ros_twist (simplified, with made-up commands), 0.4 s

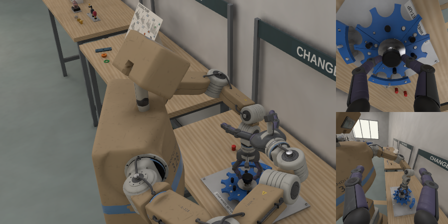R 321 -87 638, -29 95 -7, 96 29 2, 126, tips 0 -74 146, 0 74 147. L 380 267 106, 0 0 -100, -98 17 0, 42, tips 0 29 146, 0 -29 146. Base. Camera 144 -1128 1365, -4 84 -55, 100 0 -7

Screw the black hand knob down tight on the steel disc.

right_twist: {linear: {x: 0.000, y: 0.000, z: 0.000}, angular: {x: 0.00, y: 0.00, z: 0.00}}
right_gripper: {position: 0.126}
right_thumb: {thumb_x: 0.000, thumb_y: 0.000, thumb_z: 0.000}
right_index: {index_x: 0.000, index_y: 0.000, index_z: 0.000}
left_twist: {linear: {x: 0.000, y: 0.000, z: 0.000}, angular: {x: 0.01, y: -0.01, z: -0.50}}
left_gripper: {position: 0.023}
left_thumb: {thumb_x: 0.000, thumb_y: -0.029, thumb_z: -0.007}
left_index: {index_x: 0.000, index_y: 0.044, index_z: -0.012}
cmd_vel: {linear: {x: 0.000, y: 0.000}, angular: {z: 0.000}}
